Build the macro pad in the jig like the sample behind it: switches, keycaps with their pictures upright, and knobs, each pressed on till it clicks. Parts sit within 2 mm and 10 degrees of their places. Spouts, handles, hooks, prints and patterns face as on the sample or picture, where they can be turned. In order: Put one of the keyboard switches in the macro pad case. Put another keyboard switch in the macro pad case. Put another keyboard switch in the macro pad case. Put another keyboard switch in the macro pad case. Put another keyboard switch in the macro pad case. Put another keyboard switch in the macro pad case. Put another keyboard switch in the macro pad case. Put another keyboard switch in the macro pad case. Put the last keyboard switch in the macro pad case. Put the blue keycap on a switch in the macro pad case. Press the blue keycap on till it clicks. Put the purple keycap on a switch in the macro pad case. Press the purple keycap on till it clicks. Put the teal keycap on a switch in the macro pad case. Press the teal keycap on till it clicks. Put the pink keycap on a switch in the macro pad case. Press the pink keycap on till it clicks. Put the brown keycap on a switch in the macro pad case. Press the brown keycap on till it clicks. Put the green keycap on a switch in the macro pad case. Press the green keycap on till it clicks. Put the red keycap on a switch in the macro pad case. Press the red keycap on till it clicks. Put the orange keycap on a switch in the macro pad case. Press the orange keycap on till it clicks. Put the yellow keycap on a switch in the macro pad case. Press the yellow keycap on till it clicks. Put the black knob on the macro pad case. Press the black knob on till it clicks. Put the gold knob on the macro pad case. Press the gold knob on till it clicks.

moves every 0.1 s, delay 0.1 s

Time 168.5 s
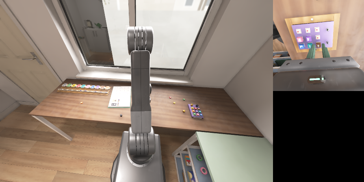C544 R518676373500600500509500600022e503530348

R500499499500500500478
hold
hold
hold
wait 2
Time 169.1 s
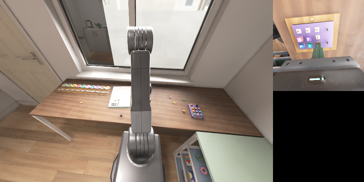C544 R518676373500600500509500600000e503530348

R500501499
R500504499
R500507499
R500508500
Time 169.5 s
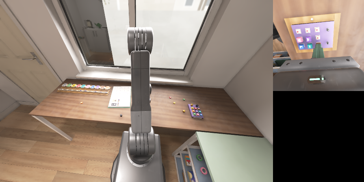C544 R518677373500600500509500600000e503530349

R500512500
R500513500
R500513500
R500508500
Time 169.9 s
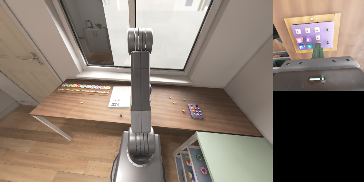C543 R518678374500600500509500600000e503531351

R500502500
R500501500
hold
hold
R500498500
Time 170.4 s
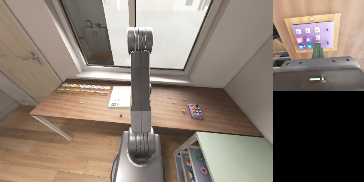C544 R518677373500600500509500600000e503531350

R500494500
R503489500
R509487501500501500530
R521491505
